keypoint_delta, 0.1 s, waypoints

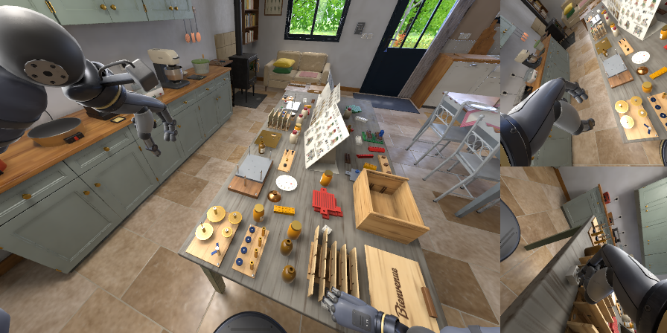R 255 675 92, -7 87 50, -97 -17 15, 0, tips 21 44 80, 17 48 125, 6 43 74, -10 40 66, -23 39 60. L -205 228 326, 0 100 0, -14 0 -99, 43, tips 15 -17 124, 23 -76 125, 7 -76 125, -10 -40 66, -22 -39 59. Base. Head 0 43. Camera 708, 0 68 73, 100 0 0

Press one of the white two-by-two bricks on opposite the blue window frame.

R514501490505501499497500500t500500500i500500500m500500500r500500500l500500500 L501501501499500495501500504t500500500i500500500r500500499l500500499 B500500500 E501500
